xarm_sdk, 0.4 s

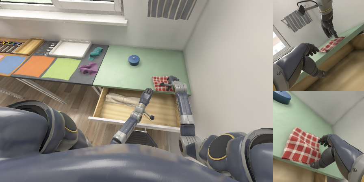R 566 -211 853, 20 2 -98, 98 -9 20, 80, tips 15 -1 124, 21 94 125, 4 94 125, -13 94 122, -27 93 108. L 460 -63 812, 67 -24 -70, -66 24 -71, 80, tips 14 0 124, 21 -94 125, 4 -94 125, -13 -94 122, -27 -94 107. Base. Head 7 60. Camera 98 7 1506, 49 6 -87, 12 -99 0
right.set_servo_cartesian([565.8, -210.8, 853.4, 168.5, -1.9, 85.4])
right.set_gripper_position(707)
right.move_thumb(14.6, -0.9, 124.1)
right.move_index(21.2, 94.1, 125.5)
right.move_middle(4.3, 93.8, 124.9)
right.move_ring(-12.6, 94.4, 121.6)
right.move_little(-27.3, 92.8, 107.8)
left.set_servo_cartesian([459.9, -63.1, 812.4, -134.8, -0.1, -110.0])
left.set_gripper_position(705)
left.move_thumb(14.4, 0.5, 124.4)
left.move_index(21.1, -94.2, 125.3)
left.move_middle(3.9, -94.1, 125.0)
left.move_ring(-13.0, -94.2, 122.0)
left.move_little(-27.4, -93.9, 107.4)
base.move(0.0, 0.0, 0.0)
head.move(6.8, 60.1)

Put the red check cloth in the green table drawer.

right.set_servo_cartesian([548.6, -234.3, 850.6, 163.3, -1.1, 98.0])
right.set_gripper_position(699)
right.move_thumb(14.7, -0.8, 124.2)
right.move_index(21.2, 93.1, 125.5)
right.move_middle(4.3, 94.0, 124.9)
right.move_ring(-12.5, 94.7, 121.9)
right.move_little(-27.9, 95.5, 106.7)
left.set_servo_cartesian([460.2, -63.0, 812.2, -134.8, -0.1, -110.0])
left.set_gripper_position(706)
left.move_thumb(14.5, 0.4, 124.4)
left.move_index(21.1, -94.4, 125.3)
left.move_middle(4.0, -94.4, 125.0)
left.move_ring(-13.0, -94.4, 122.0)
left.move_little(-27.6, -95.1, 107.4)
